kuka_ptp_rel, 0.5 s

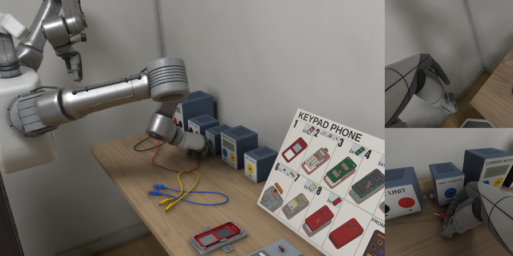R joints 94 59 -109 120 -150 59 -24, 615 -164 5, 32 46 -83, 83 -56 0, 0, tips 18 40 121, 20 60 122, 7 47 75, -11 43 67. L joints 136 53 -86 135 -54 101 -9, 288 129 292, 5 -7 -100, -35 -93 4, 10, tips 17 -32 122, 18 -69 123, 7 -47 80, -11 -43 71. Torso joints 622. Base. Camera 4 -1395 670, 40 83 -38, 88 -46 -8

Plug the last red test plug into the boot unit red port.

R: PTP_REL {A1 3.57, A2 3.38, A3 1.04, A4 6.12, A5 3.51, A6 2.89, A7 -0.86}
R: SET_thumb({thumb_x -1.9, thumb_y -13.3, thumb_z 8.0})
R: SET_index({index_x -2.1, index_y 11.3, index_z 9.4})
R: SET_middle({middle_x 0.1, middle_y 0.1, middle_z -4.7})
R: SET_ring({ring_x 0.0, ring_y 1.4, ring_z -4.9})
L: PTP_REL {A1 -0.05, A2 0.01, A3 -0.02, A4 -0.03, A5 -0.05, A6 0.02, A7 -0.05}
L: GRIP(9.9)
